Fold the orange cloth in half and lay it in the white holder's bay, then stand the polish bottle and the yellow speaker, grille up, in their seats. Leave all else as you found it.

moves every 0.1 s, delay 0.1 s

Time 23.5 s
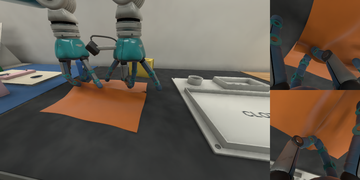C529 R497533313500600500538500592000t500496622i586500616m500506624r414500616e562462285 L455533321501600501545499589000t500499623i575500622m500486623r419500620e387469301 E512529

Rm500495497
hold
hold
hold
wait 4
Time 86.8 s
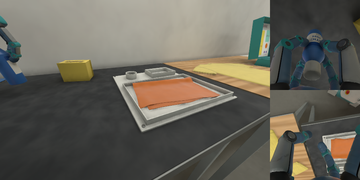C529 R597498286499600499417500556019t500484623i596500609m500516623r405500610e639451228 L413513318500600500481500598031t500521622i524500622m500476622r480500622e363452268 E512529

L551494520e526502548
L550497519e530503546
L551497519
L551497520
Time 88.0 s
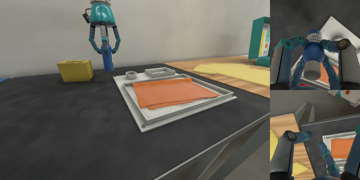C529 R597499286499600499417500556019t500484623i596500609m500516623r405500610e639451228 L479511344499600499481501598031t500521622i524500622m500476622r479500622e416457312 E512529

L545502517i464498476m501535477r534498477
L538505515i464498476m501535477r534498477
L524507510i464498476m501535477r534498477
L512507504i464498476m501535477r534498477
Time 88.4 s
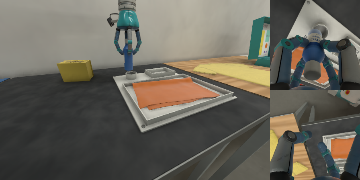C529 R597499286499600499417500556019t500484623i596500609m500516623r405500610e639451228 L495513351499600500481500598031t500521622i524500622m500476622r479500622e434460314 E512529

L504504501i464498476m501535477r534498477
Li464498476m501535477r534498477
Li464498476m501535477r534498477
L500498499i464498476m501535477r534498477
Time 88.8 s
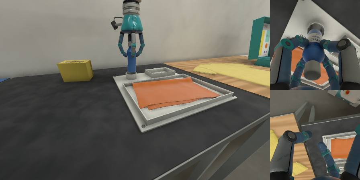C529 R597499286499600499417500556019t500484623i596500609m500516623r405500610e639451228 L497515352499600500481500598031t500521622i524500622m500476622r479500622e436461314 E512529

Li464498476m501535477r534498477
L499500500i464498476m501535477r534498477
L498501502i464498476m502535477r534497477
L497502503i464497476m502535477r534497477
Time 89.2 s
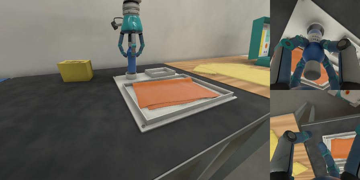C529 R597499286499600499417500556019t500484623i596500609m500516623r405500610e639451228 L496516352500600500481500598031t500521622i524500622m500476622r479500622e435461314 E512529

L498503502i464497475m502535476r534497476
L498504500i464497475m502535476r534497477
L499503500i464497475m502535476r534497477
L499503500i464497475m502535476r534497477
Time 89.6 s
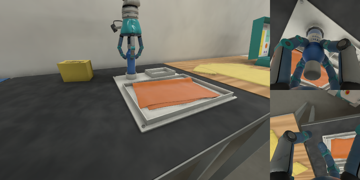C529 R597499286499600499417500556019t500484623i596500609m500516623r405500610e639451228 L496518353500600500481500598031t500521622i524500622m500476622r479500622e435462314 E512529

L500504499i464497475m502535476r534497477
L500504499i464497475m502536476r534497477
L500503499i464497475m502536476r534497477
L500503499i464497475m502536476r534497477
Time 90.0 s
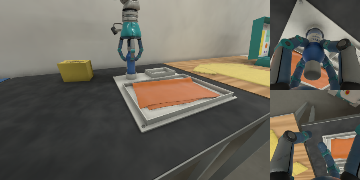C529 R597499286499600499417500556019t500484623i596500609m500516623r405500610e639451228 L496520353500600500481500598031t500521622i524500622m500476622r479500622e435463314 E512529

L500504498i464497475m502536476r534497477
L500504499t500476485i464497475m502536476r534497477
L500503499i463497475m502536476r534497477
L500503499i463497475m502536476r534497477
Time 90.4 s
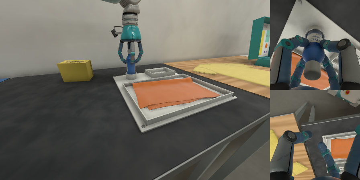C529 R597499286499600499417500556019t500484623i596500609m500516623r405500610e639451228 L496522353500600500481500598031t500521622i524500622m500476622r479500622e435465314 E512529

L500503499t500476486i463497475m502536476r534497477
L500503499i463497475m502536476r534497478
L500503499i463497475m502536476r534497478
L499504499i463497475m502536476r534497478
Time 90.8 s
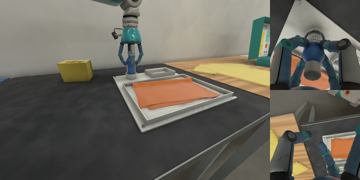C529 R597499286499600499417500556019t500484623i596500609m500516623r405500610e639451228 L496524353500600500481500598031t500521622i524500622m500477622r479500622e435466314 E512529

L499498499i463497475m502536476r534497478
Li463497475m502536476r534497478
Li463497475m502536476r534497478
Li463497475m502536476r534497478
